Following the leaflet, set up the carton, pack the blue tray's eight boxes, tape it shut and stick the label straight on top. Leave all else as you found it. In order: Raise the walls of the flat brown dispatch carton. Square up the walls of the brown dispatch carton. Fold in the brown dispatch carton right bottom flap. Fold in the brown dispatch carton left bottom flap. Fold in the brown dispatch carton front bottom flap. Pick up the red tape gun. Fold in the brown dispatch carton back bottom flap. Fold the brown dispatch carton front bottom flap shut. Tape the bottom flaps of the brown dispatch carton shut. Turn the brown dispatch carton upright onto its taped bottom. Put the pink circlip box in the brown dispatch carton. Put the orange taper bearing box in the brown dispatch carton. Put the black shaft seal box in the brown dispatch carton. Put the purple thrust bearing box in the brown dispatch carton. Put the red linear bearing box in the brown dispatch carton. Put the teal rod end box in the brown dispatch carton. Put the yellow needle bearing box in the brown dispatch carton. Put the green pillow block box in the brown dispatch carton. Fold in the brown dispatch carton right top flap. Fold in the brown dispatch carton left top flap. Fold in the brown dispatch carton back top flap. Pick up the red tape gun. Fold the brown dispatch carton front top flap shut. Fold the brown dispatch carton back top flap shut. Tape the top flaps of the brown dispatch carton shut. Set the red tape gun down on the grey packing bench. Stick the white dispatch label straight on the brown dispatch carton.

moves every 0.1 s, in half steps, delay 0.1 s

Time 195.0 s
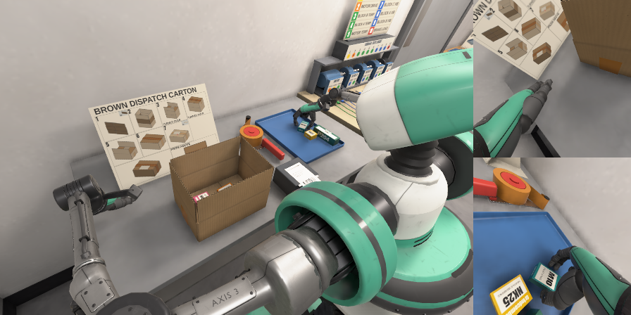C541 R595668507500600499412501547048t515517624i523579625m506580625r490540565l478540559e663602430 L429654343505597476521476405030t555396574i527356597m505347602r483355597l461377585e479588264

hold
Rt500499500
hold
Rt500503500i500497500m500498500
Rt500505500i500495500m500496500
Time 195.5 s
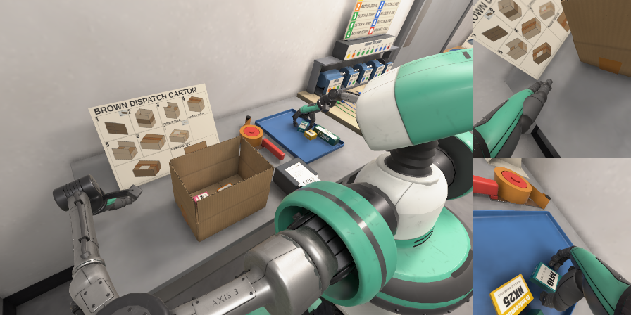C541 R595669507500600499411501546052t515513624i523580625m506580625r490540566l478539560e662602431 L429654343505597476521476405030t555396574i527356597m505347602r483355597l461377585e479588264

Rm500496500
Rt500504500i500496500m500496500
Rt500504500i500496500m500496500
Ri500496500m500496500
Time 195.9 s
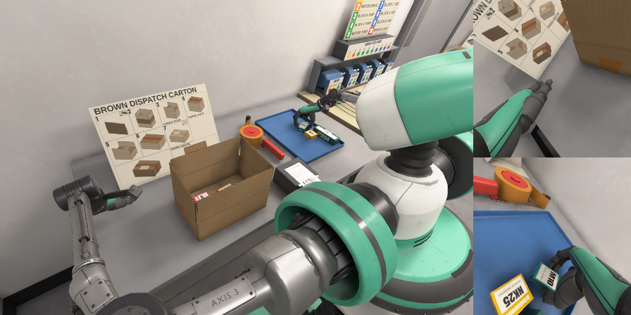C541 R595669507501600499411501546042t515518624i523574625m506575625r490540566l478539560e662602431 L429654343505597476521476405030t555396574i527356597m505347602r483355597l461377585e479588264

Rt500504500i500496500m500496500
Rt500504500i500496500m500496500
Rt500504500i500496500m500496500
Rt500499500i500501500m500496500
Rt500504500i500499500m500499500
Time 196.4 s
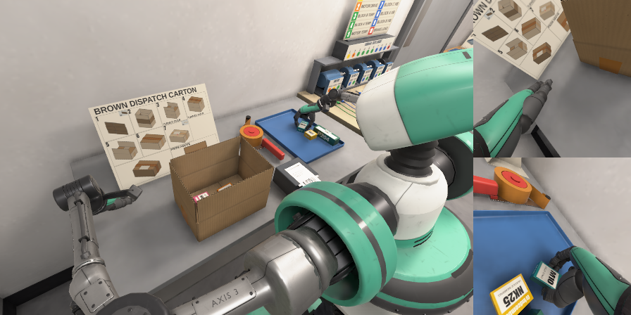C541 R595669507500600499411501546034t515521625i524570625m506570625r490540566l478539560e662602431 L429654343505597476521476405030t555396574i527356597m505347602r483355597l461377585e479588264

Rt501512498i499495499m500497499r500500498l501500498
Rt502520495i499491498m500493497r500500497
Rt502521495i499490498m499492497r500500497l501500497
R500498500t502520495i499489498m499490497r500500497
R500488500r500500497l500500498
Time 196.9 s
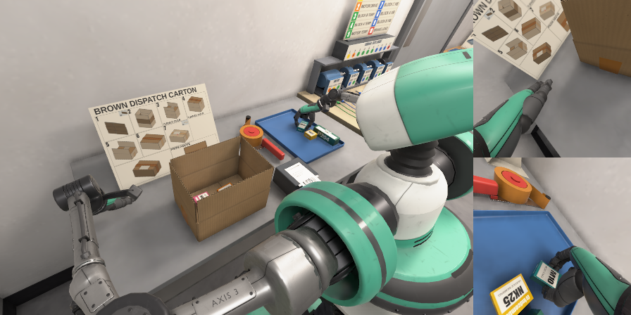C541 R595669507501600499411501546031t515524624i523569626m506570625r490540563l479540557e662602431 L429654343505597476521476405030t555396574i527356597m505347602r483355597l461377585e479588264

R500474500i499489497r500500497l500500498e504484499
R500454500r500500497l500500498
R499444498
R499460498t501521494r500501497l500501498
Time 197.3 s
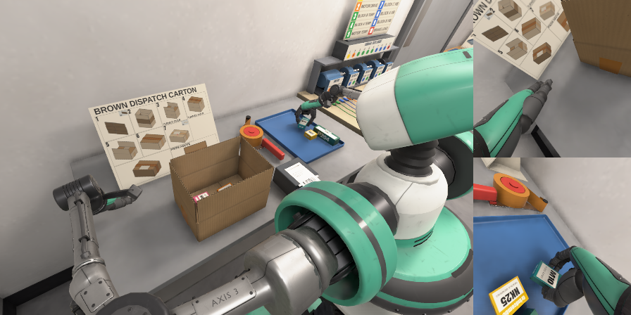C541 R595663507501600499411501546031t515523624i524569625m506569625r490540560l479540554e663599430 L429654343505597476521476405030t555396574i527356597m505347602r483355597l461377585e479588264

R502484499
hold
R500498500r499501499l500501498
hold
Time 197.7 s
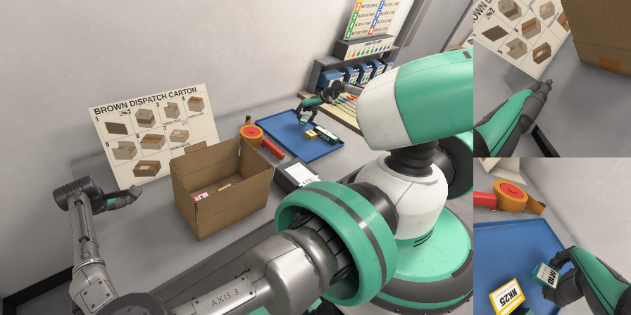C541 R595659507501600499411501546031t515523624i524569625m506569625r490541557l479541553e664598430 L429654343505597476521476405030t555396574i527356597m505347602r483355597l461377585e479588264

hold
R499498498r500502499
hold
hold
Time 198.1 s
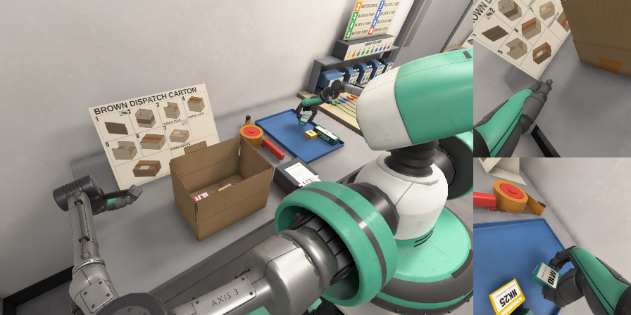C541 R595659507501600499411501546031t515523624i524569625m506569625r490542556l478541551e664598430 L429654343505597476521476405030t555396574i527356597m505347602r483355597l461377585e479588264

hold
R484450482500496500500
R466406460500490500500
R445398436500482500500
R430422418500476500500e503476500
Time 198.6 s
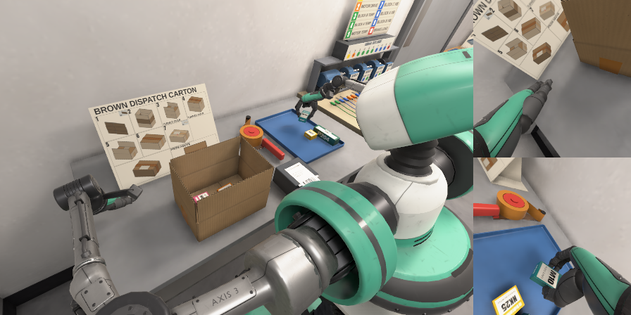C541 R592650504500600499410501543031t515523624i524569625m506569625r490543556l478541551e666595430 L429654343505597476521476405030t555396574i527356597m505347602r483355597l461377585e479588264

R420442408500472500500e497480502
R417452405498470501500e489484506
R416456403498470501500
R416456403498470501500
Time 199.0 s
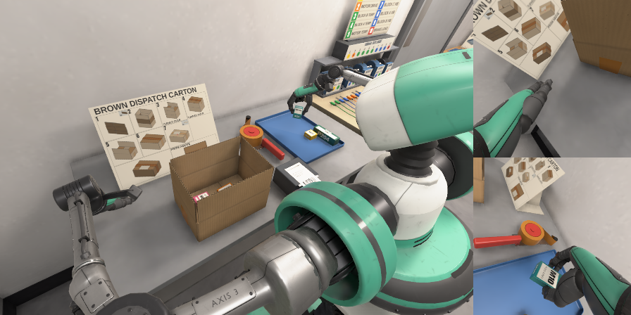C541 R576636486500600500403500525031t515523624i524569625m506569625r490543556l478541551e666591430 L429654343505597476521476405030t555396574i527356597m505347602r483355597l461377585e479588264

R415454402497470500500
R416454403499470498500
R415456404500470500500e445482518
R415456404498470501500e441476516
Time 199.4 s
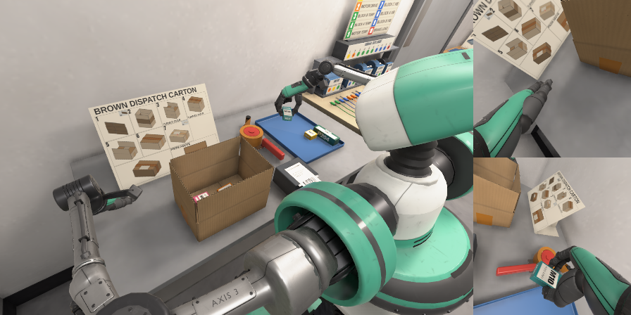C541 R558627465501600500400501504031t515523624i524569625m506569625r490543556l478541551e658589433 L429654343505597476521476405030t555396574i527356597m505347602r483355597l461377585e479588264

R416456403498468501500
R419458403500470500500
R416458403498472501500
R416462403498472501500e420478505
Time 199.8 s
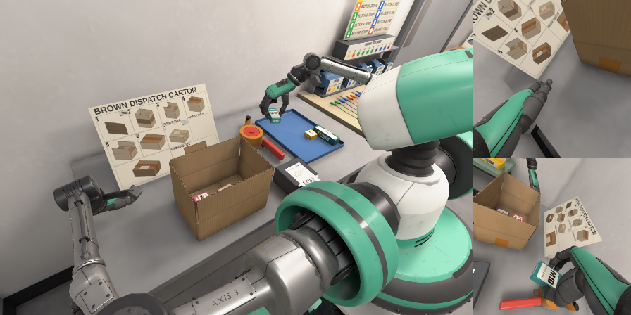C541 R541618445501600500402501482031t515523624i524569625m506569625r490543556l478541551e645585436 L429654343505597476521476405030t555396574i527356597m505347602r483355597l461377585e479588264

R415472402498474501500e413478500
R412478398501478502500e411480494
R412488398501482502500e406484487
R412496398500486500500e406486480
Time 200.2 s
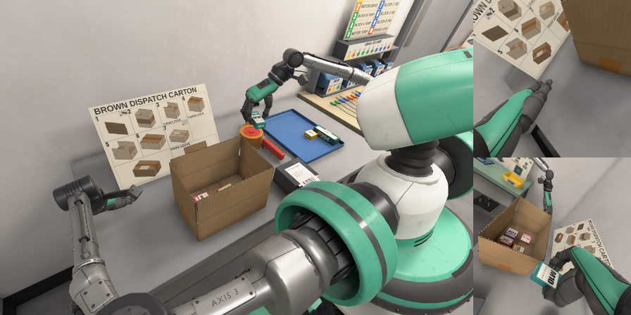C541 R523612424501600499407501464031t514523624i524569625m506569625r490543556l478541551e626581436 L429654343505597476521476405030t555396574i527356597m505347602r483355597l461377585e479588264

R412498398498486501500e402488473
R412498398500486503500
R412498398500486503500
R414502400501486502500
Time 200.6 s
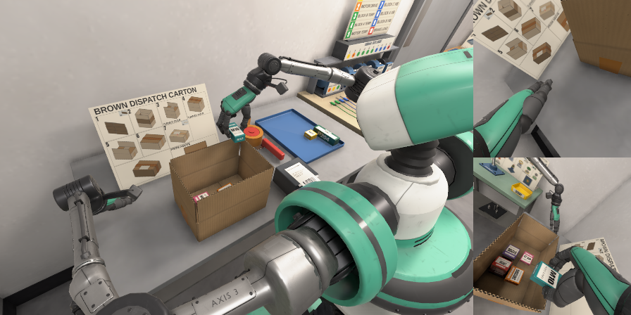C541 R504612403501600499411501454031t514523624i524569625m506569625r490543556l478541551e605578431 L429654343505597476521476405030t555396574i527356597m505347602r483355597l461377585e479588264

R416518403501486502500e407502441
R425540411500488503500e420514443
R450580443500492503500e454534467
R479614476e482552494
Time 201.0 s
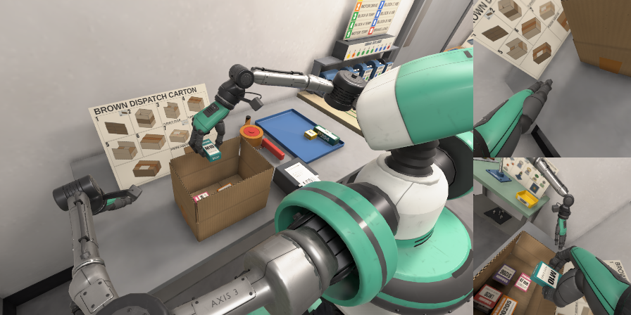C541 R487616383501600500416501445031t514523624i524569625m506569625r490543556l478541551e586579419 L429654342504597476521476405030t555396574i527356597m505347602r483355597l461377585e479588264

R496632498e498562507
R502636503e503564508
R503636500500500500500e501572502
R502628499e501582494
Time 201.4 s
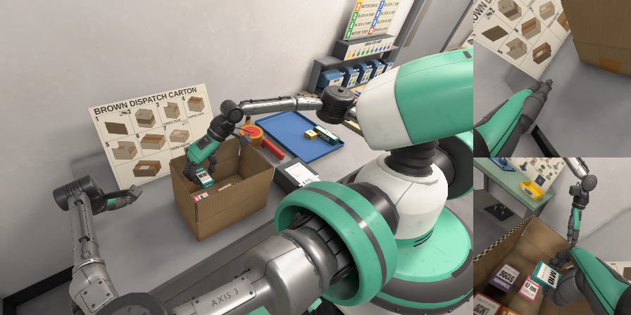C541 R484641379501600499417500444031t514523624i524569625m506569625r490543556l478541551e583591418 L429654343505597476521476405030t555396574i527356597m505347602r483355597l461377585e479588264

R502596499
R501554502
R501526502
R503514500
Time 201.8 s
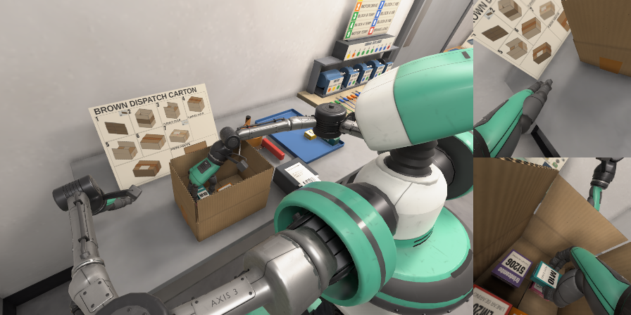C541 R484662379501600499417500444031t514524624i524569625m506569625r490543556l478541551e583604417 L429654343505597476521476405030t555396574i527356597m505347602r483355597l461377585e479588264

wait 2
R500500500t502515496i499492498m500492497
Rt501505499i500497499m500497499
Rt500499500i500501500m500501500
Ri500502500m500502500
